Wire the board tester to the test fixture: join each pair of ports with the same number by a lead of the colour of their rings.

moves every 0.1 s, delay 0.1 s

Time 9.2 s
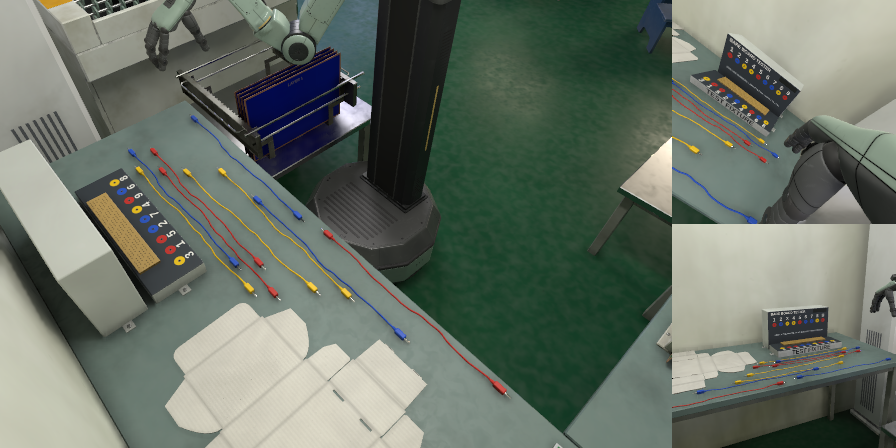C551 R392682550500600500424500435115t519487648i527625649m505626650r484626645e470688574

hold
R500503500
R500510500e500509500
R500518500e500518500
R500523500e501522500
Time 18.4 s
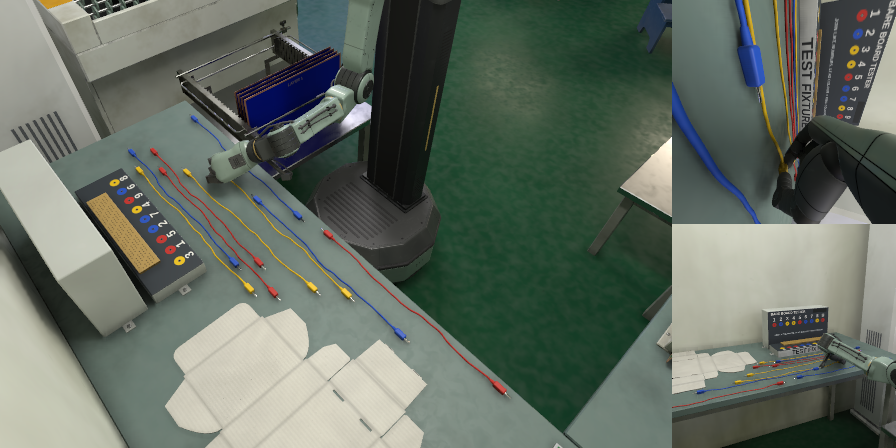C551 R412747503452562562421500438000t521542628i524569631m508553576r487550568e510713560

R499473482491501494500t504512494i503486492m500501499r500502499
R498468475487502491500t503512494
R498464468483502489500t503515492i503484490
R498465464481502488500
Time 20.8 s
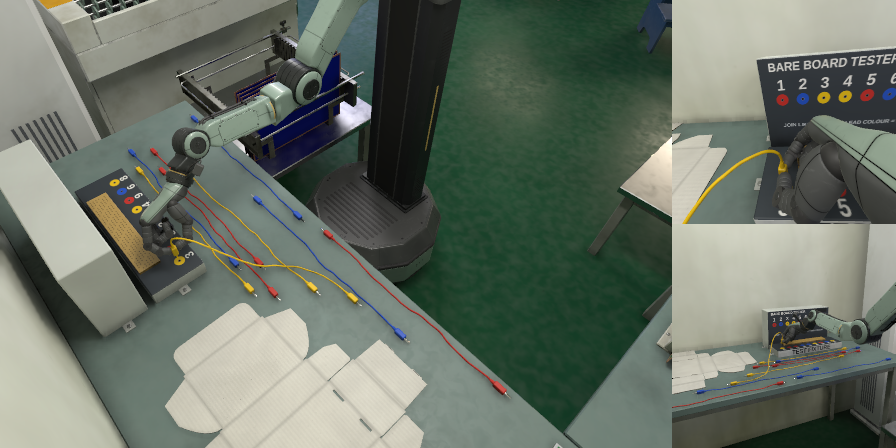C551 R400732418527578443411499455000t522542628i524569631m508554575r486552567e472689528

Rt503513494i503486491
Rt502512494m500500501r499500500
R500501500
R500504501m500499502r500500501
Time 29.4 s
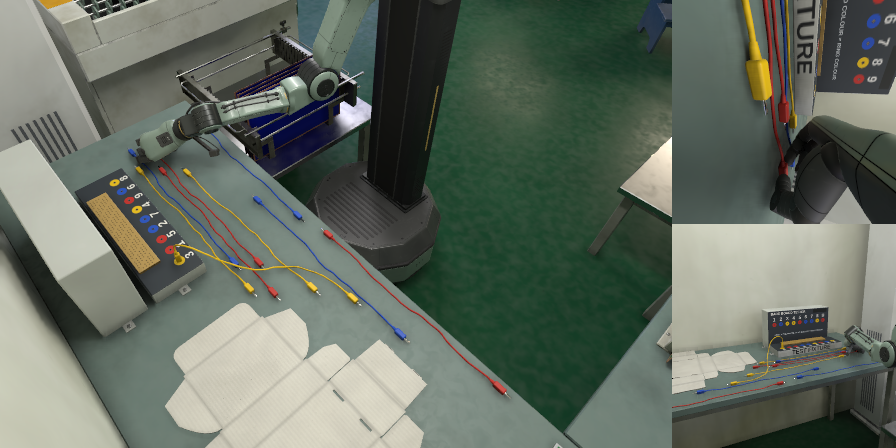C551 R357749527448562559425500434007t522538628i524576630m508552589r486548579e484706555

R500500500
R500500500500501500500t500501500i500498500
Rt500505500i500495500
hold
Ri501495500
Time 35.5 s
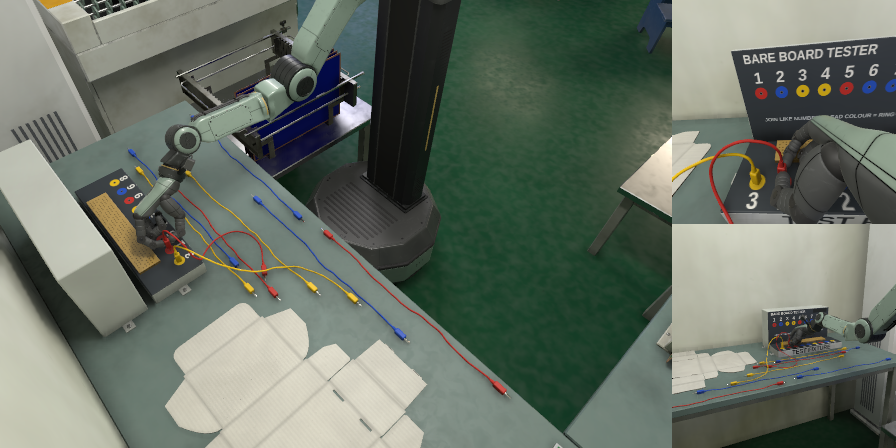C551 R393736427528578443411499455000t524542628i527569631m508554575r486552567e468689531

Rt502520489i501480486
Rt503523488i502478485
R501503500501500500500t504527484i505475482
R501503500505500503500t505528482i506474480
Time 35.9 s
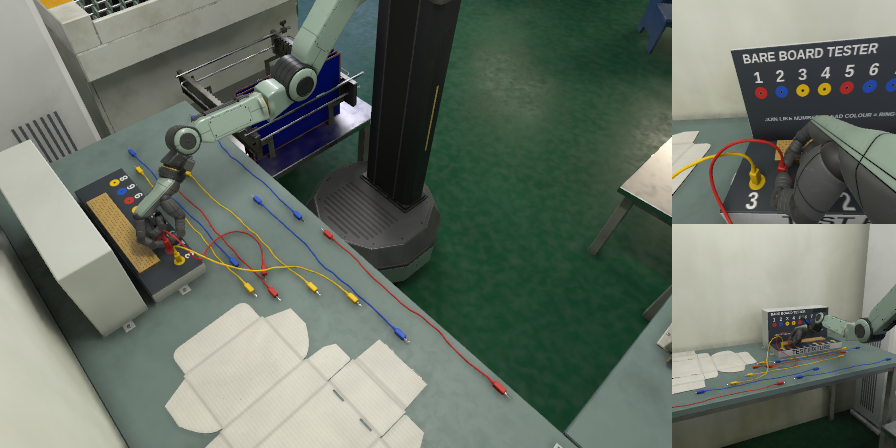C551 R393736427528578443411499455000t523542629i525569630m508554575r486552567e468689531

R501503500509500505500
R501503500511500506500t504528482
R501503500512500507500
R500503501512500507500
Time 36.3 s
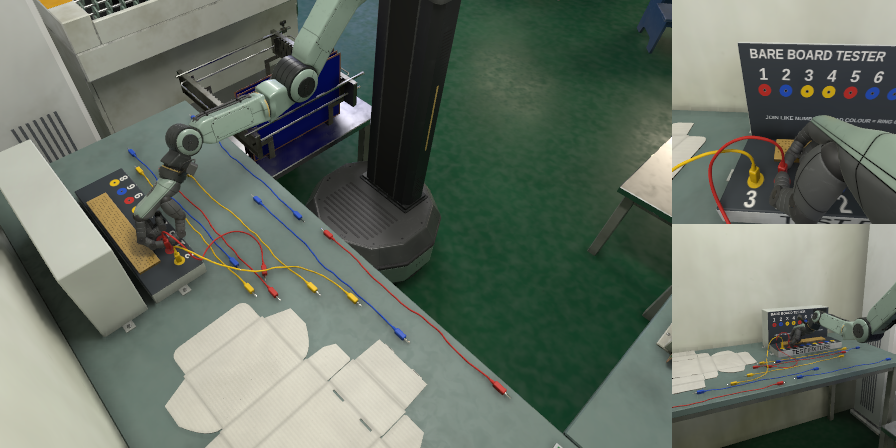C551 R393737427523585452411498455000t525542629i524569630m508554575r486552567e469688529

R500503500511500506500
R500504501508500504500
R500506501
R500510502
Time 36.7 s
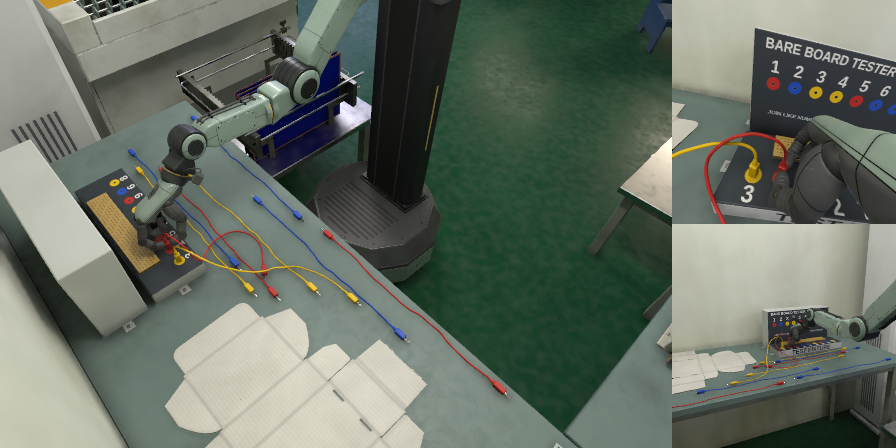C551 R393737427515592465411497454000t525542629i524568630m508554575r486552567e470687525

R500513502
R500513500
R501513499
Rt501529481i506475482
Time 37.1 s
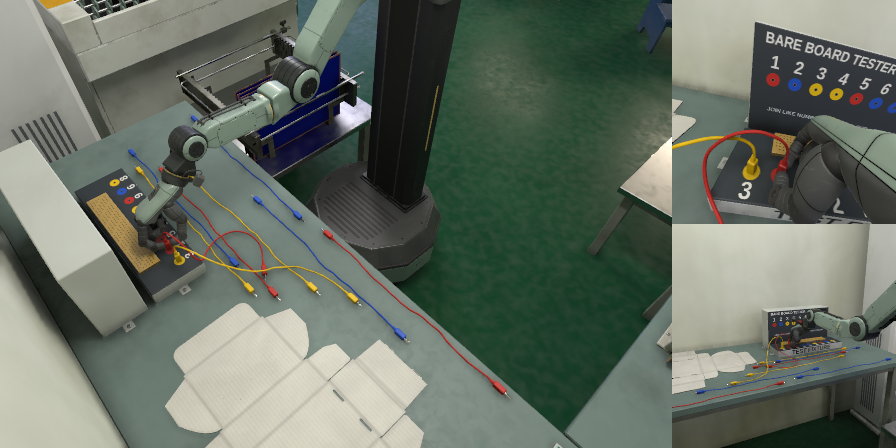C551 R392739428514593465411497454000t526541629i525568629m508554575r486552567e470687525

hold
hold
hold
R501508500
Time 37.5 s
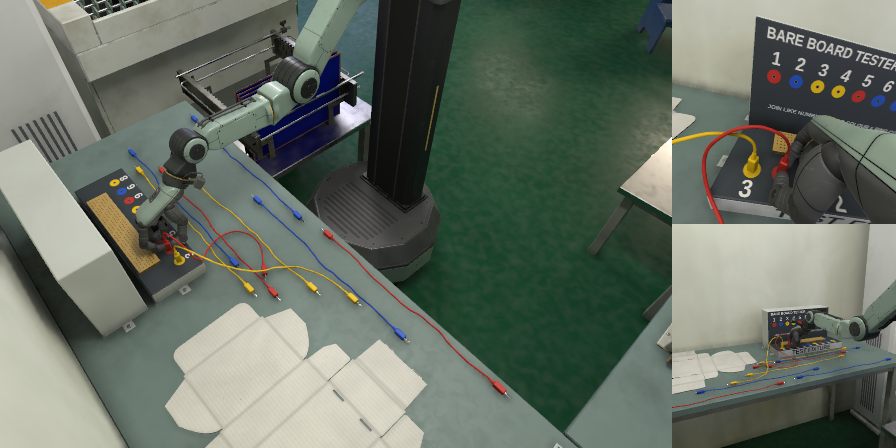C551 R392741428514593465411497454000t526542629i525568629m508554575r486552567e470687525

R501509500
R501510500
R501511500
hold
hold
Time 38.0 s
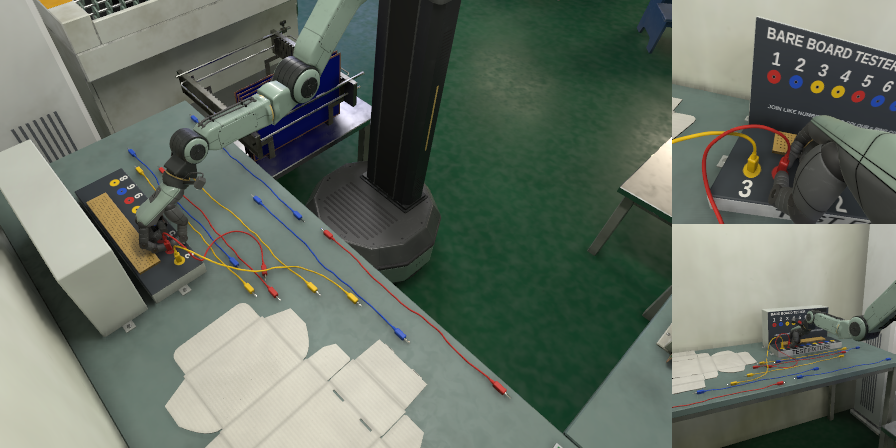C551 R392741428514593465411496454000t526542628i525568629m508554575r486552567e470687525

R501507500t500515492i503486492
R501503500t500500501i500499500
R501502499t500499500i500501500
R501502499t500499500
R501501500t500499499i500501500
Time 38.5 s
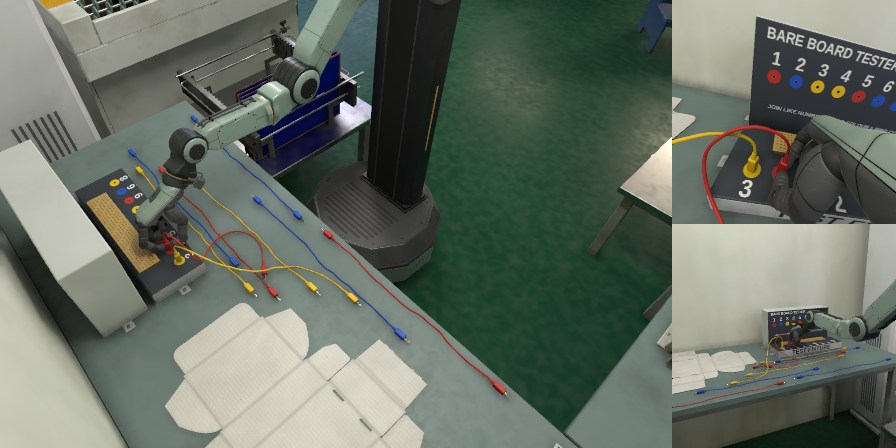C551 R392741428515593466411497454002t526541629i525569629m508554575r486552567e470687525

R501500500499500499500i500501500
R500496499495500497500t500497500i499504500
R500492499491500495500t500497500
R500489500488500494500
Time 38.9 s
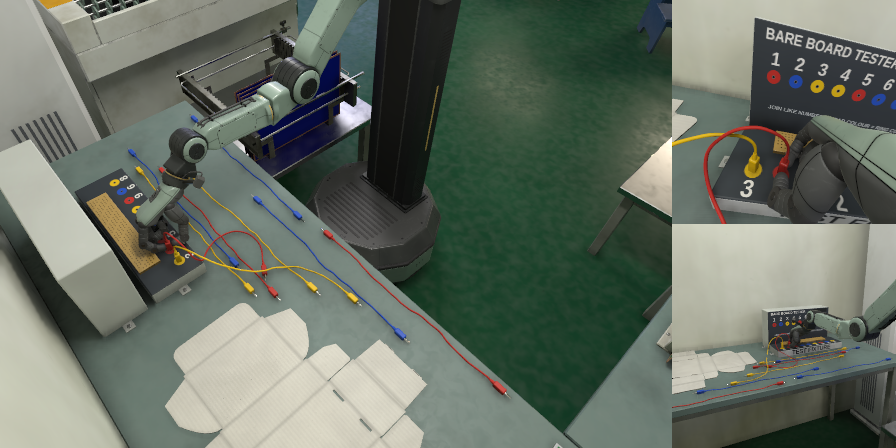C551 R393740427516591463411498455005t526539628i524571629m508554575r486552567e470687526

R500489500488500494500t499500500i500501501m500499506r500498505
R500489500488499494500t498501500i500501501m500498509r500497507
R501490499489499494500t497501500i500501501m500499510r500497508
R500494500493500496500m500500507r500499507
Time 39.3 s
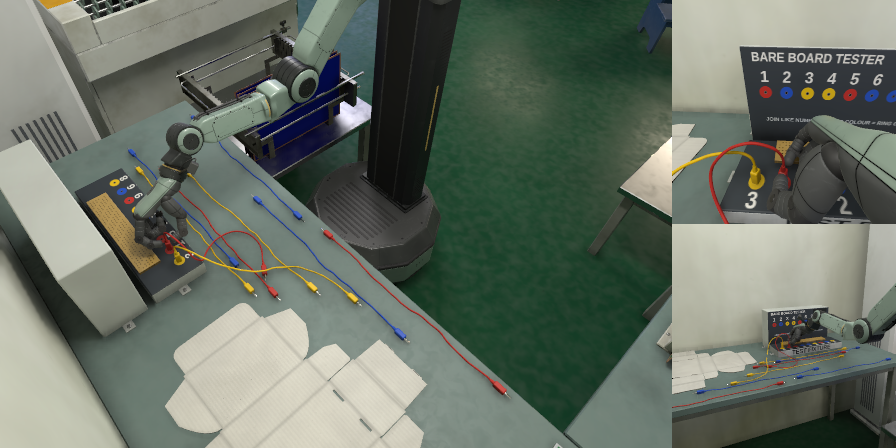C551 R393735426524582448411497455007t525537628i524574630m508552581r486549571e469689530

Rm500501505r500500505
hold
Rr500500502
Rm500500501
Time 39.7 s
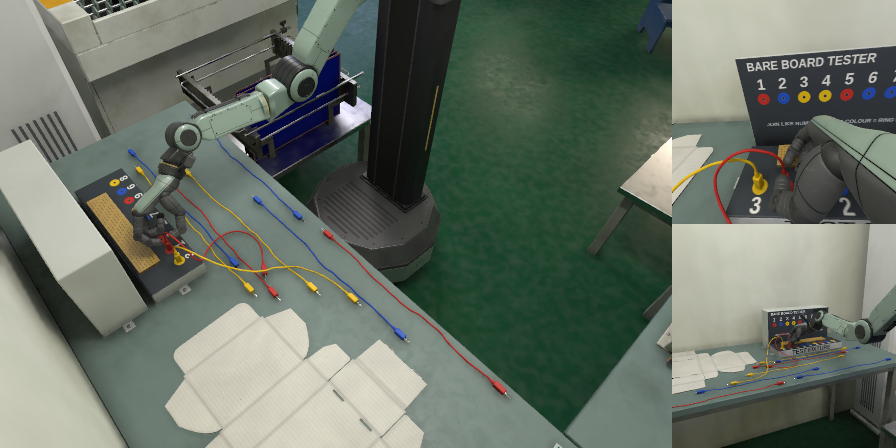C551 R393733426527577443411498455007t523538628i524575630m508553589r486548579e469690531

hold
Rt499503500i500497500
Rt499504500i500495500
Rt500504500
Rt500503500i500495500
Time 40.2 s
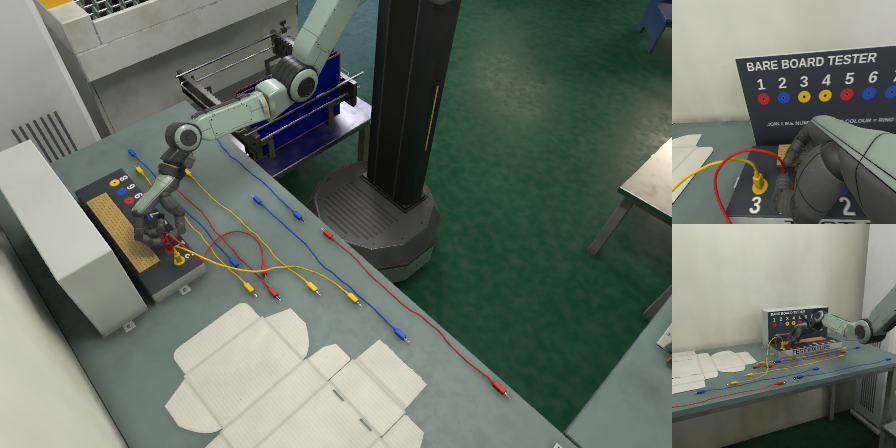C551 R393733426527577443411498455002t522541628i524571631m508552589r486548580e469690531

Rt500503500i500495500
Rt500498500i500498500
Rt501509495i502490494m500500498r500500498
Rt503521488i504481487m500500496r500500496
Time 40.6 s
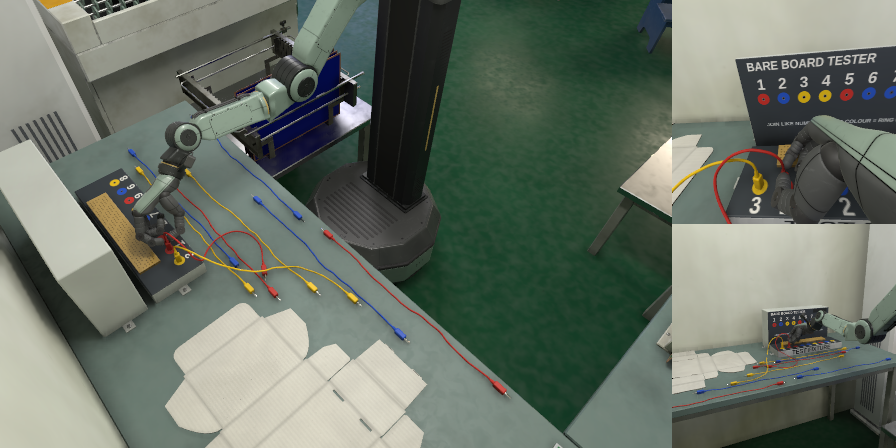C551 R393733426527577443411498455000t522541629i524568631m508552589r486548580e469690531

Rt504529481i506474480
Rm500500496r500500496
R500502500t505530480i506472479m500500496r500500497
R500506499m500500496r500500497
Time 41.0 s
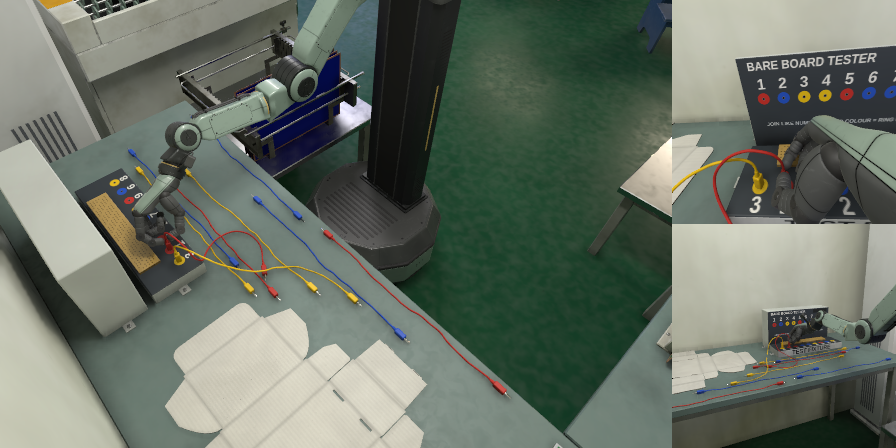C551 R394733426527577443411498455000t522542629i525568631m508553584r486548575e469690531

R500510499m500500496r500501497
R501515500m500500496r500501497
R501519500
R501520499m500501497r500501497
